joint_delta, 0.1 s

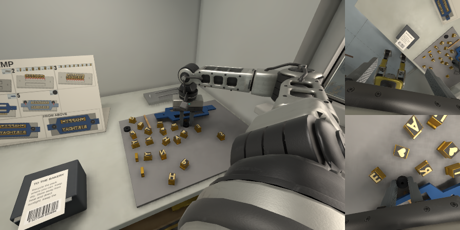R joints -46 84 40 99 -95 85 60, 335 -514 883, 0 0 -100, 82 58 0, 25. L joints 150 -12 -130 44 -16 106 -135, 401 -41 1276, 0 0 -100, 0 -100 0, 110. Torso joints 388. Base. Head -55 35. Camera 91 -72 1278, 47 -67 -58, -82 -58 0

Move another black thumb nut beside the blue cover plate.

R499500499500500498500517 L499499500499500501500500 B500500500
